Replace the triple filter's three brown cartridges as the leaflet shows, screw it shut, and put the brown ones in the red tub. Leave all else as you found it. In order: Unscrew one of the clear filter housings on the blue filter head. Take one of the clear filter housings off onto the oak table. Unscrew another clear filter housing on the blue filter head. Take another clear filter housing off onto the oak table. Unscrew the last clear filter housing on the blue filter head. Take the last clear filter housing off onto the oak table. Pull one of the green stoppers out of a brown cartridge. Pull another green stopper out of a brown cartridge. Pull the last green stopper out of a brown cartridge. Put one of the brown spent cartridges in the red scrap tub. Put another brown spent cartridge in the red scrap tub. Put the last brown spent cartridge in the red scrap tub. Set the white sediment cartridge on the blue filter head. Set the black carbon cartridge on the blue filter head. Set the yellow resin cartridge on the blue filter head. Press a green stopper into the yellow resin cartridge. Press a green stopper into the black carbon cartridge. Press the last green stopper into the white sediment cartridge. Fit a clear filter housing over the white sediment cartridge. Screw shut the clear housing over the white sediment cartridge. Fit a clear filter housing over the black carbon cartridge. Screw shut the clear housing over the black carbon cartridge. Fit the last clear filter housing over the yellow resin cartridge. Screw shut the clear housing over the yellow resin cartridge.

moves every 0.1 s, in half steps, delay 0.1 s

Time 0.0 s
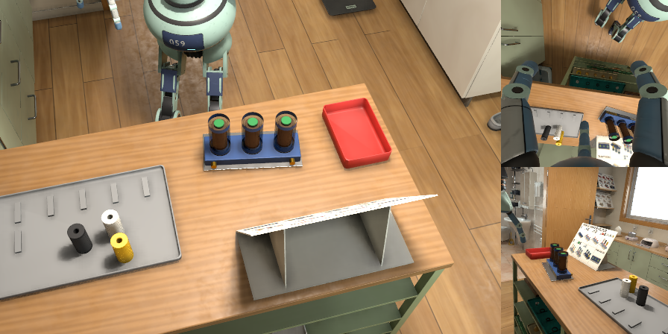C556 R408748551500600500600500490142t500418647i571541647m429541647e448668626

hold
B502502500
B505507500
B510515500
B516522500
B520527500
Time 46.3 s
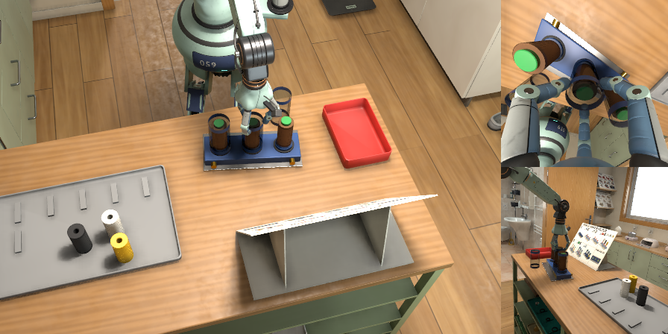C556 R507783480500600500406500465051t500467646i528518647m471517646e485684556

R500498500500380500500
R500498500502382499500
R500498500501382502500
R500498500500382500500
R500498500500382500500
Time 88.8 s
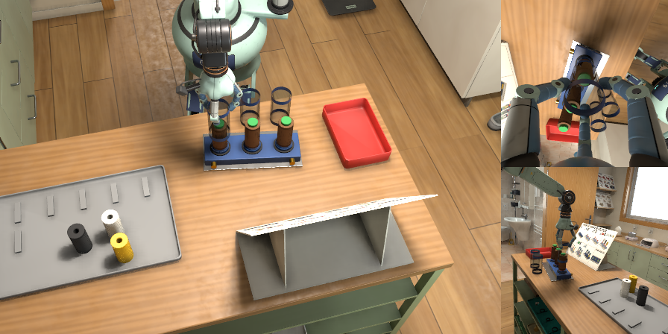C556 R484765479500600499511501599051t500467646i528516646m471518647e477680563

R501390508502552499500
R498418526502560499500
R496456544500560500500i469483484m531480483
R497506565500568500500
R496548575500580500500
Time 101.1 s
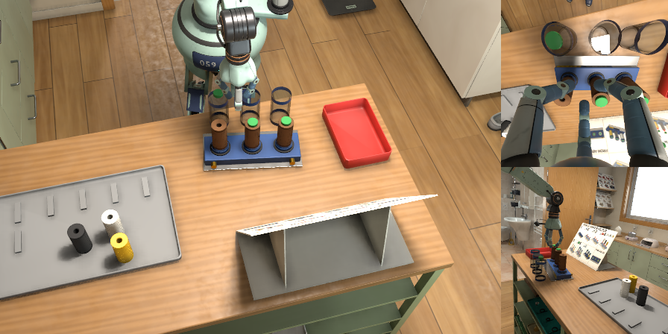C556 R500774488499600501590501456034t500475646i522513647m478512647e481678565

R545518447
R526516470
R511508488
hold
hold
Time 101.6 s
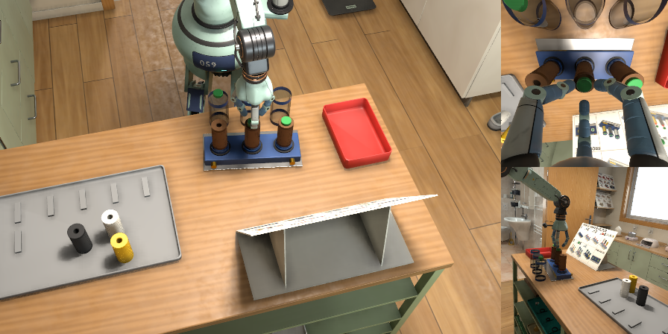C556 R507777480500600500590501456034t500475646i522513647m478512647e485683557

R498506501499502498500i499500500m501500500
R498512501
R499516503
R499520503
R498518501
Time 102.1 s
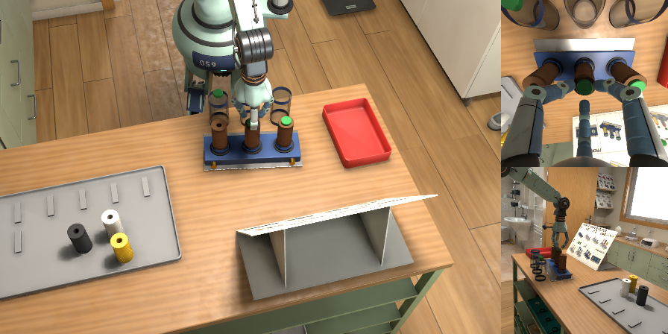C556 R506781480500600500589500455033t500475646i521513647m479512647e484684557

R500512500
R500506500
hold
hold
Rt500506500i495497500m504497500
Rt500510500
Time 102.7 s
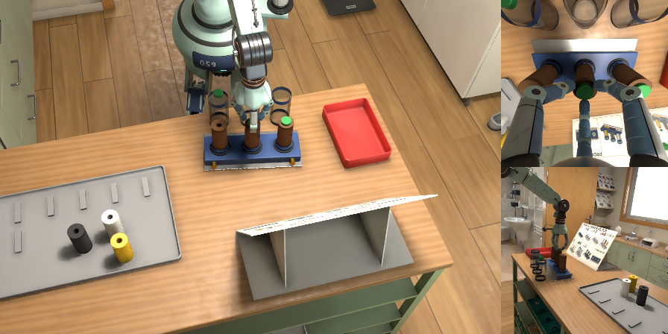C556 R506782480500600500589500455032t500476646i521512647m479512647e484684556

Rt500505500i495497500m505497500
Rt500502500i499499499m501500499
Rt500501499i496497498m505497498
Rm504498498
hold
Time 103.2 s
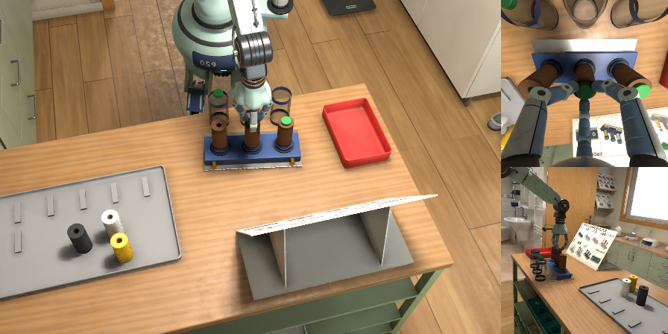C556 R506782480500600500589500455026t500481647i519511647m481511647e484684556

hold
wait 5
R500498500
R500494500
R500490500
R500486500
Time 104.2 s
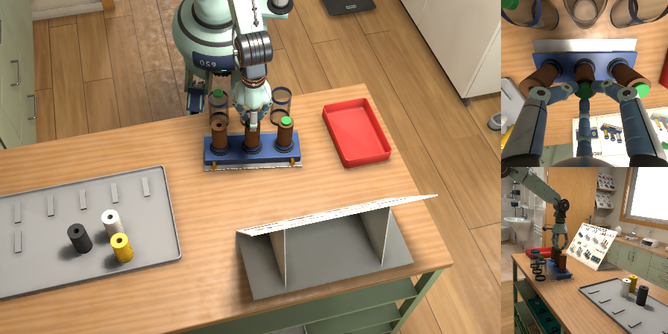C556 R506781480500600500589500455025t500481647i518510647m482510647e484684557

R500484500
R500486500
R500492500
hold
hold
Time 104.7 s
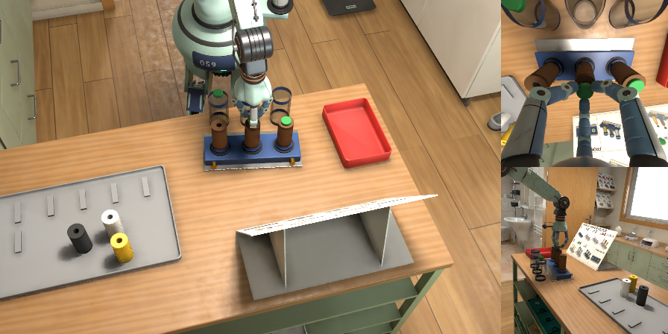C556 R506778480500600500589500455025t500481647i518510647m482510647e484683558

R499486517
R498474539
R495482572
R493502597
R494520606
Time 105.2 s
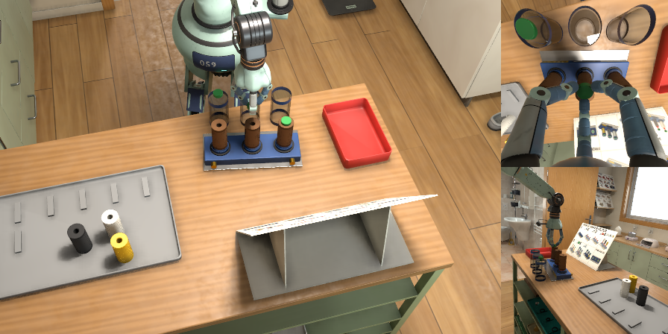C556 R505776494500600499589499455025t500481647i518510647m482510647e482676570

R496534599
R497540571
R497538541
R498532520
R499520504
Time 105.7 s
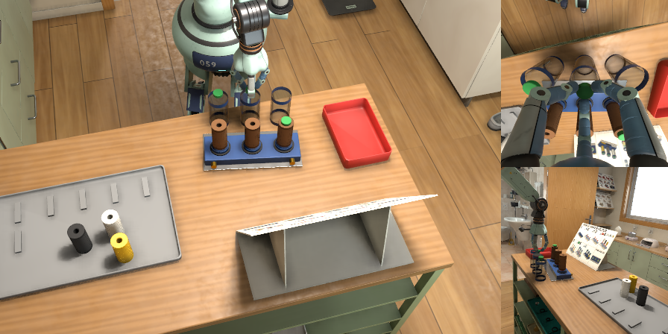C556 R505785511500600500589500455025t500481647i518510647m482510647e480673578

R500510500
R500504500
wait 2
Ri499499499m501499499
Rt500500501i500500501m500500501
Rt500498500i502501500m498501500
Rt500495500i504502500m496502500
